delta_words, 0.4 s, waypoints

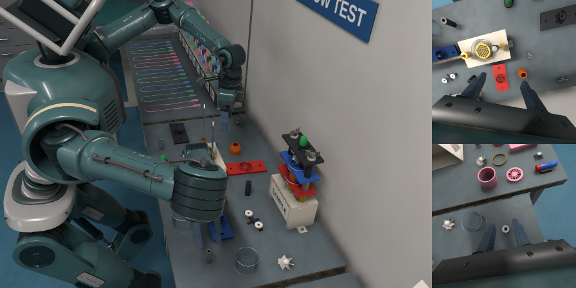R 2 714 594, 16 80 -58, -96 0 -26, 36. L 48 609 978, -3 100 0, 19 1 98, 74. Base. Camera 790, 2 58 81, 100 -3 0

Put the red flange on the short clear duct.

R right 0 L right 50 down 35 away 36 ccw 20 tipleft 1 B500500500
